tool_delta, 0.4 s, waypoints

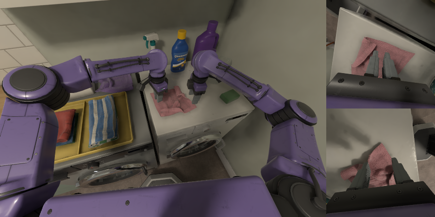R 159 472 404, 0 100 0, 11 0 -99, 53. L -24 462 389, 0 100 -2, -51 2 86, 15. Base. Head -5 55. Camera 562, 0 82 57, 100 0 0

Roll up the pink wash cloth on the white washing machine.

R490493530500500453503 L464500539504499523497 B500500500
